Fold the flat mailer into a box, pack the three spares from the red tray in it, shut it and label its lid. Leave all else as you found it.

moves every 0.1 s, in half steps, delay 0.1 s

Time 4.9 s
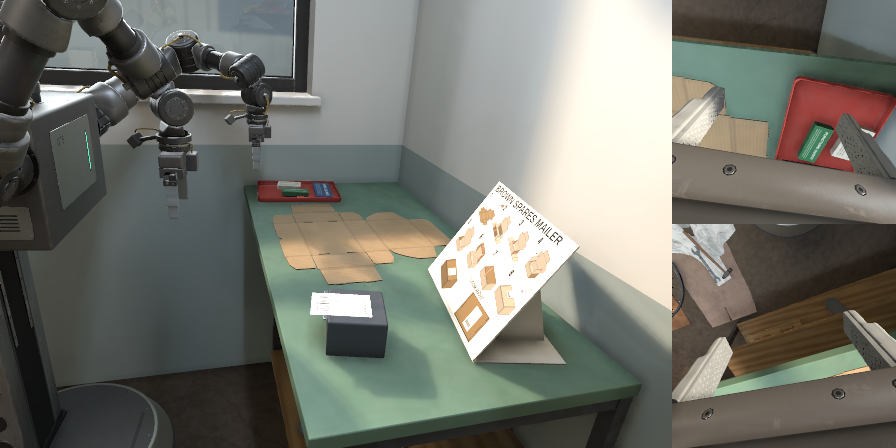C523 R415598485500600500487500599110e396489435 L438606612500600500487500599110e381525631

hold
R500496500 L500496500
R500488500e500490500 L500488500e500490500
R500478500e500478500 L500478500e500478500
R500466500e501464502 L499466498e500464500
R499458498e500458500 L499456498e500456500
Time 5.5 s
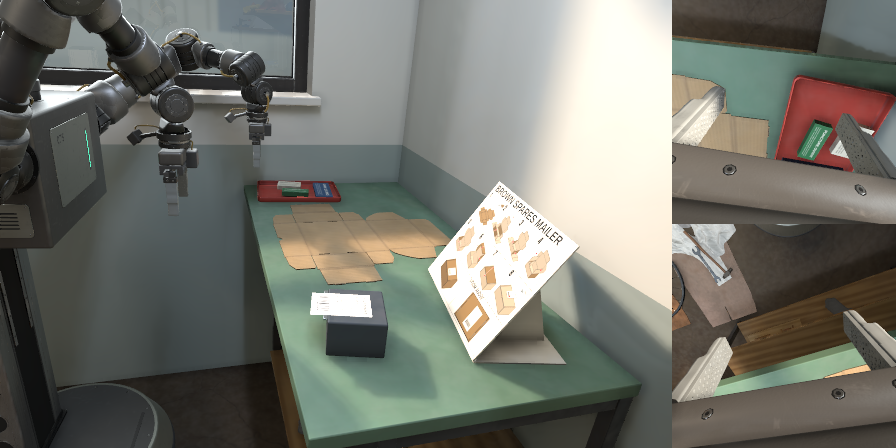C523 R415595485500600500487500599110e396487435 L438604612500600500487500599110e380523631

R500448500e496452498 L500446500e499452498
R500444500e494452494 L500444500e499452498
R500450500e496454498 L500450500e499454498
R499456498e499456498 L500456500e500456500
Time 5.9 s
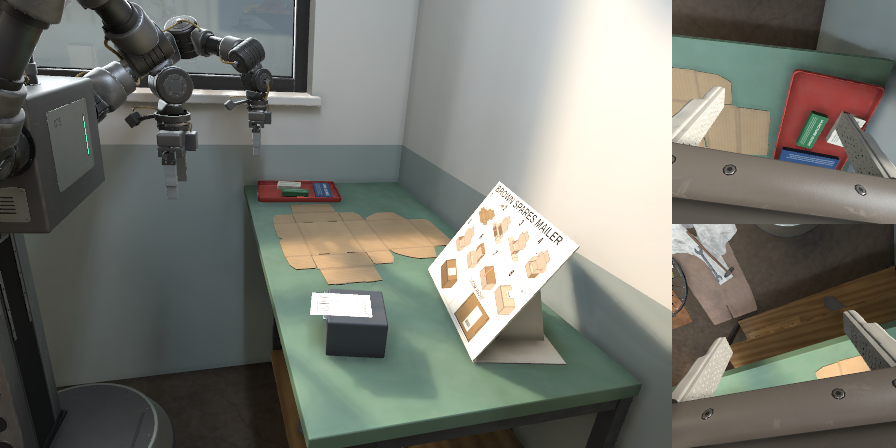C523 R415585485500600500487500599110e395478435 L438594612500600500487500599110e380513631

R499460498e501458502 L500460500e500458500
R500458500e500458500 L500458500e500458500
R500458500e501458502 L500458500e500458500
R500456500e500456500 L499454498e500456500
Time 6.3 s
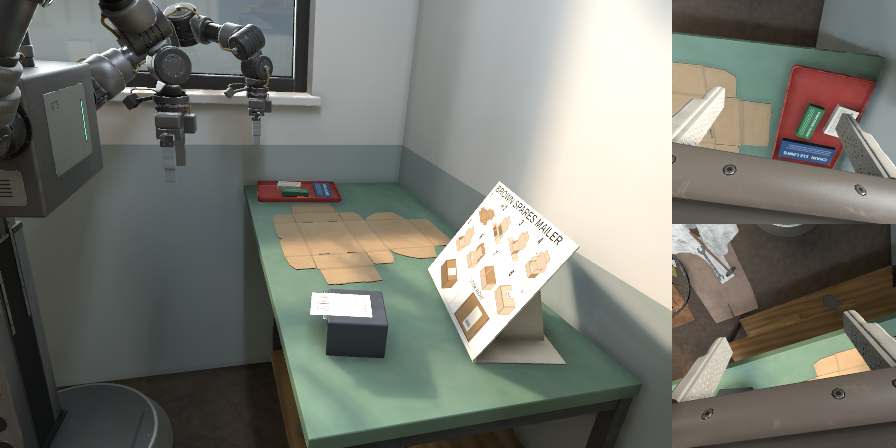C523 R415577485500600500487500599110e395469435 L438585612500600500487500599110e380505630

R500458500e503456501 L499458498e500456500
R500456500e500456500 L500456500e500456500
R500458500e501458502 L500458500e500458500
R500458500e500458500 L500458500e500458500
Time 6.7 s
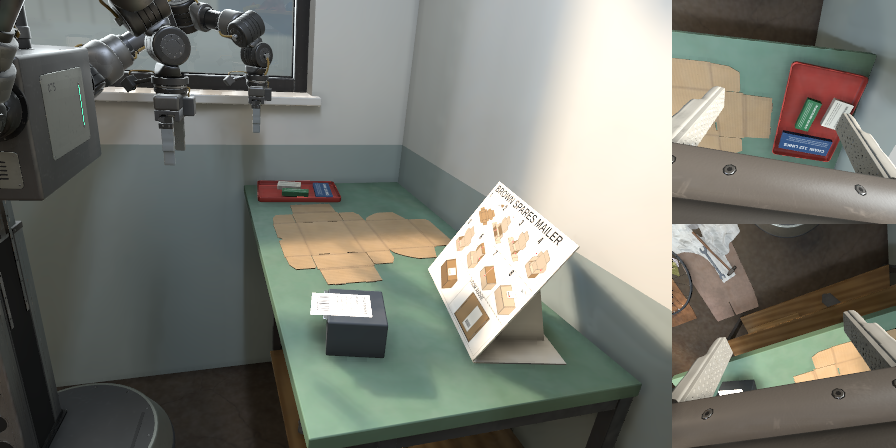C523 R415568485500600500487500599110e395461435 L438576612500600500487500599110e380496630

R499458498e500458500 L500458500e500458500
R497458499e500458500 L500458500e500458500
R500458500e501458502 L499458498e500458500
R500456500e500456500 L499456498e500456500
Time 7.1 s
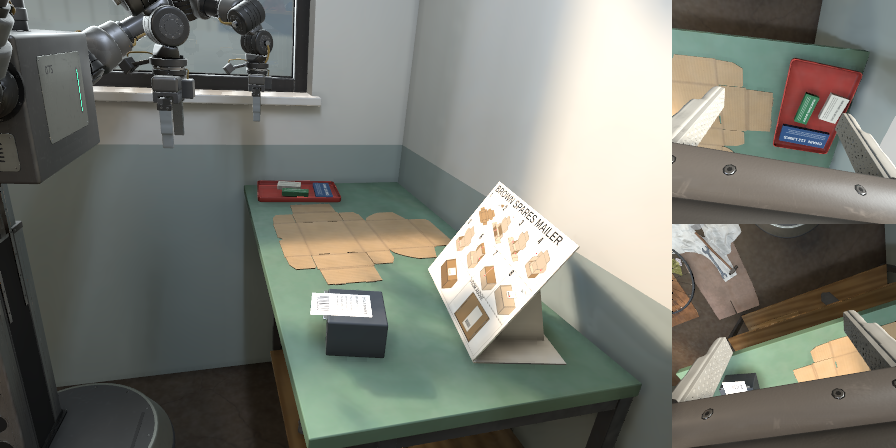C523 R415559485500600500487500599110e395452435 L438568612500600500487500599110e380487630

R500456500e500456500 L500456500e500456500
R500458500e502456499 L500458500e500458500
R500462500e504458502 L500460500e501458502
R500470500e509460506 L500470500e502464503
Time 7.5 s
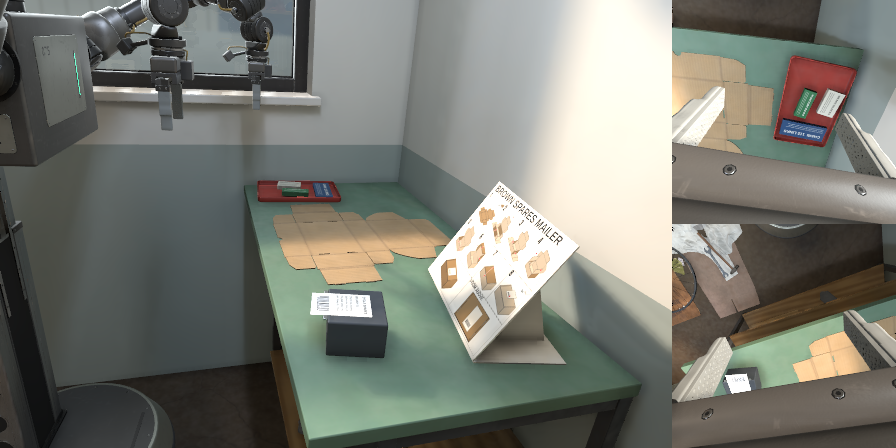C523 R415551485500600500487500599110e395443435 L438559612500600500487500599110e380478630

R500480500e505472504 L500480500e502474503
R500490500e503488501
hold
L500498500
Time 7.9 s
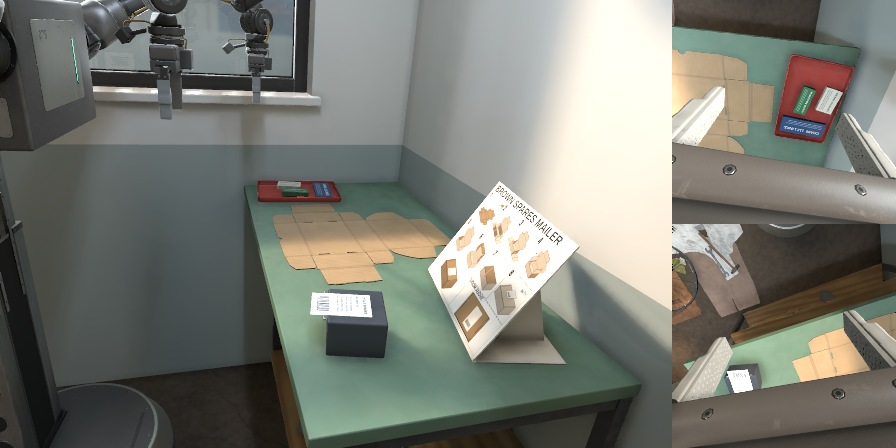C523 R415546485500600500487500599110e396438436 L438555612500600500487500599110e381473631

hold
hold
R503504501500506500474 L501502497500506500474
R522526505500534500500e552536492 L509520485500534500500
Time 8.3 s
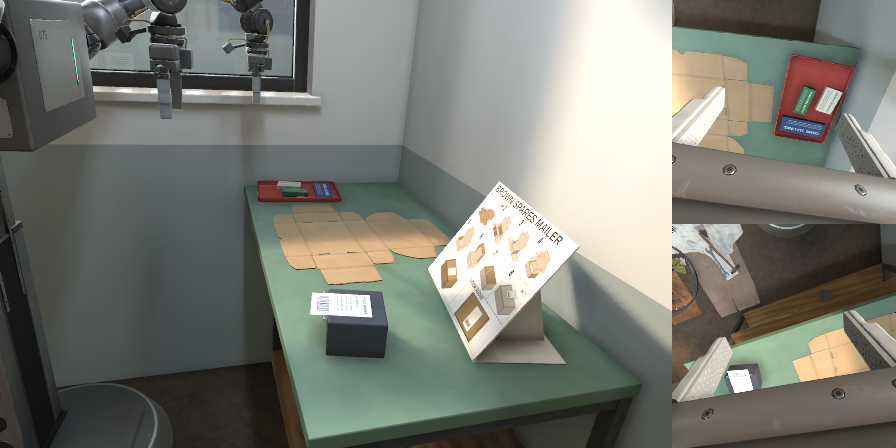C523 R415546485500600500487500599110e396438435 L438555612500600500487500599110e381473631

R545550511501568502500e588564493 L518542469499566498500
R561564513503586501500e588570503 L528556458497586499500
R565568512503590501500e567562516 L531558456498590501500e540528481
R561566513501590502500e569570510 L526558459499588498500e541534483
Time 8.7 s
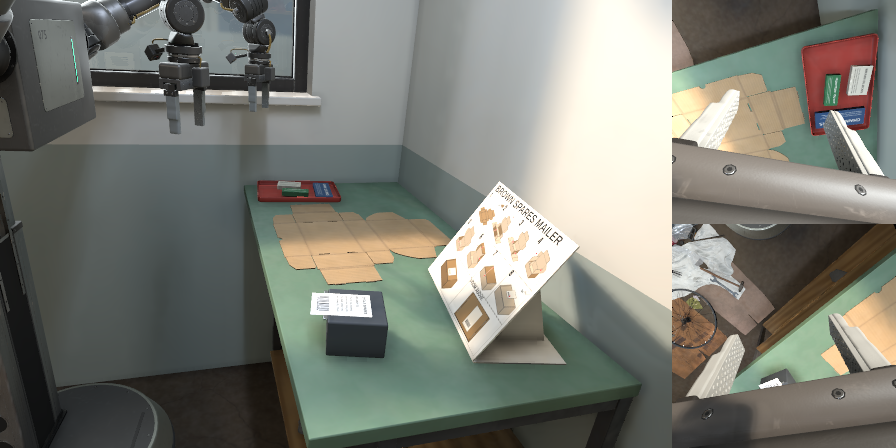C523 R426558488499600501540499592084e412451436 L443565605500600499539501592084e387477627

R556564513501590502500e568576506 L522556460498590497500e539542487
R556562513502590499500 L522554460498590497500e538542485
R558564512502590499500 L523556459499590498500e540548484
R561566513501590502500 L526556459498590497500e537542480
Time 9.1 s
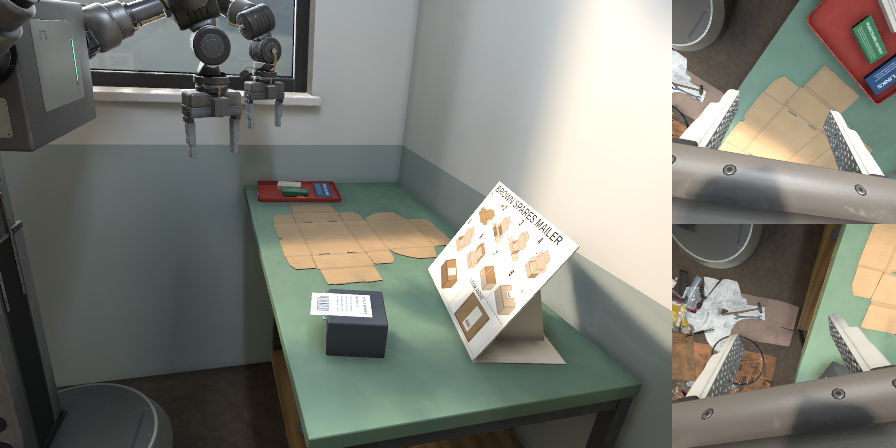C523 R436569490499600502582499558084e422462437 L447575598500600498581501558084e393483625

R561568513502590503500 L525556458498590497500e537538476
R559566514501590502500 L526556459498590497500e536540474
R558564512501590502500 L523556459499590496500e535540473
R558564512501590502500 L523556459499590496500
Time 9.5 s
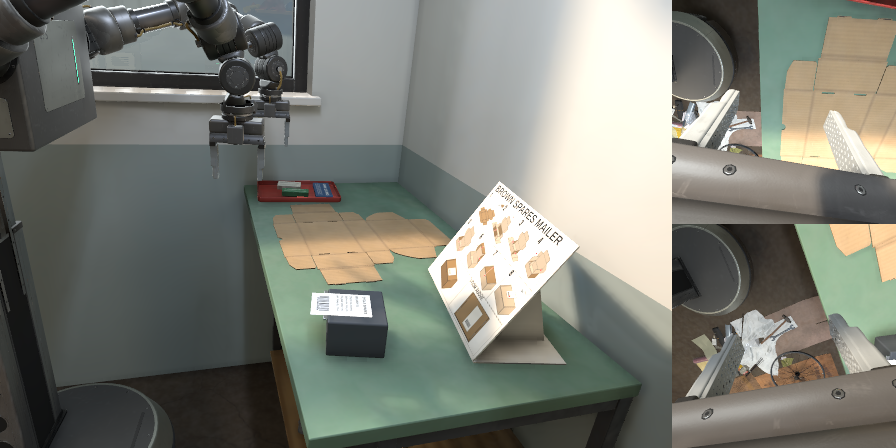C523 R448583493499600503600501498084e430476441 L452586590500600496600500500084e401491620

R556564513501588502500 L523556459499588496500e533538467
R559564514502590503500 L525556458498588497500e532540465
R559564514502590503500 L525556458497588495500e531538463
R559566514502590503500 L526556459498590494500e530542462
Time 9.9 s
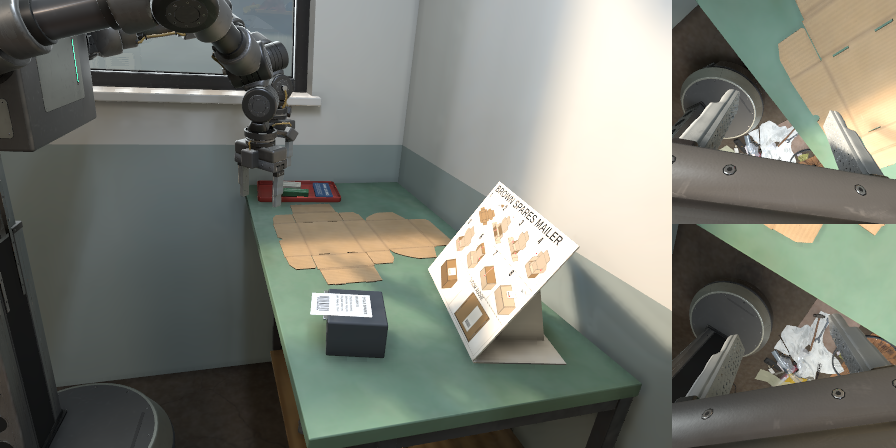C523 R460596495499600505580504440084e436491444 L457598581500600495581497442084e408499613

R556564513501588502500 L524554460498590494500
R556564513501586504500 L522556460498590494500e526546459
R553558511501580504500 L523552461498584494500e523542461
R533538507501552502500 L514534474499556496500
